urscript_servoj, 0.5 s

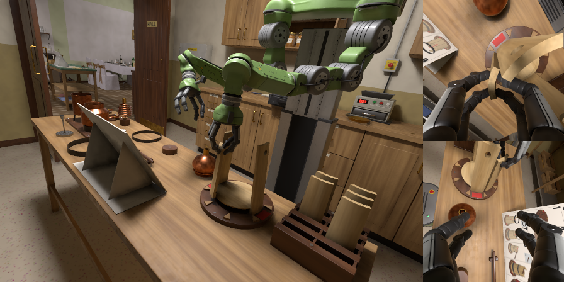R joints 26 -14 72 50 84 -126 23, 542 -250 272, 32 53 -78, 93 0 38, 83, tips 18 -50 147, 18 50 147, -18 50 147, -18 -50 147. L joints -21 26 45 27 40 -116 18, 609 -17 214, 5 -5 -100, -74 67 -7, 4, tips 18 9 145, 18 -12 145, -18 -11 146, -18 10 145. Torso joints 783. Base. Camera 1134 391 484, -71 -61 -35, -68 72 11
servoj([0.4549, -0.2487, 1.2638, 0.8803, 1.4639, -2.2074, 0.3997]) # right
rq_move(87) # right
set_thumb([0.018, -0.050, 0.147]) # right
set_index([0.018, 0.050, 0.147]) # right
set_middle([-0.018, 0.050, 0.147]) # right
set_ring([-0.018, -0.050, 0.147]) # right
servoj([-0.3733, 0.4607, 0.7797, 0.4771, 0.7048, -2.0310, 0.3204]) # left
rq_move(247) # left
set_thumb([0.018, 0.009, 0.145]) # left
set_index([0.018, -0.012, 0.145]) # left
set_middle([-0.018, -0.011, 0.146]) # left
set_ring([-0.018, 0.010, 0.145]) # left
set_torso([0.783])
set_base([0.000, 0.000, 0.0000])

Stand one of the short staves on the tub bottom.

set_middle([-0.018, 0.049, 0.147]) # right
servoj([-0.3731, 0.4396, 0.7785, 0.4897, 0.6989, -2.0159, 0.3074]) # left
rq_move(255) # left
set_thumb([0.019, -0.022, 0.124]) # left
set_index([0.018, 0.033, 0.110]) # left
set_middle([-0.018, 0.034, 0.111]) # left
set_ring([-0.018, -0.033, 0.112]) # left
